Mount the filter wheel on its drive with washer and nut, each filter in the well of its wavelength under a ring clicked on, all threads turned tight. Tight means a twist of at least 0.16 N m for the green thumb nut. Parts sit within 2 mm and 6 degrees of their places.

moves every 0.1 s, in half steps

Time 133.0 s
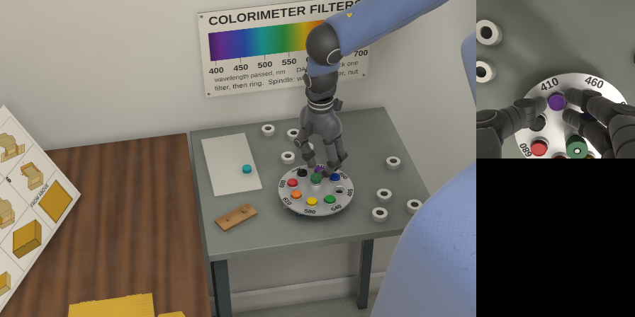C540 R534790587500600500572499430021t500477677i515520678m485520678e631656600

R476466506
R451474515
R417494529
R393512538e398516494
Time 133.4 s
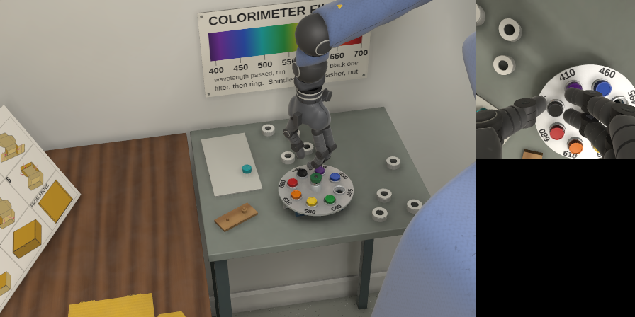C540 R524785591500600500571500430022t500477677i515521678m485522678e624655599

R380524544
R380528544
R388532542
R398532538
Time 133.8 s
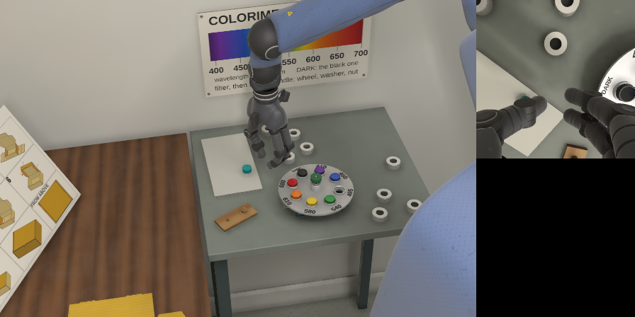C540 R500792600501600499571499430022t500477677i515521678m485522678e600661597

R423530529
R450524517
R477512508
R493502501
